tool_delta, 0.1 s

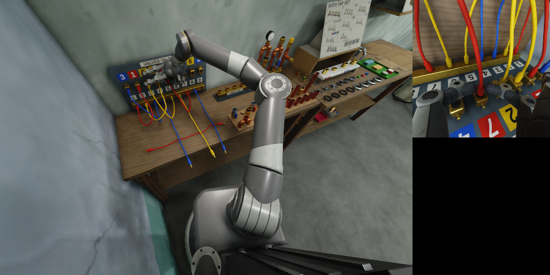R -218 515 718, -51 84 20, -83 -41 -38, 18, tips 0 -21 158, 30 124 157, 0 19 160, -30 125 157. Base. Camera 692, 0 83 56, 100 0 0

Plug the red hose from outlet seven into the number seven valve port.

R500500500500500500494t500504500i500500500m500496500r500500500
